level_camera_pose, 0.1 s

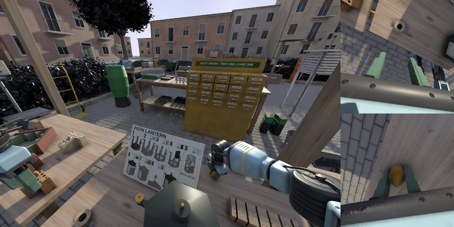R 254 624 417, 2 100 0, 26 -1 -97, 30. L -381 303 175, 0 100 1, 99 0 -14, 50. Base. Camera 1360, 0 47 88, 100 0 0
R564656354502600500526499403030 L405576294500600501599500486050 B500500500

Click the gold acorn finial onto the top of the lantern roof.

R564655354502600500526500403000
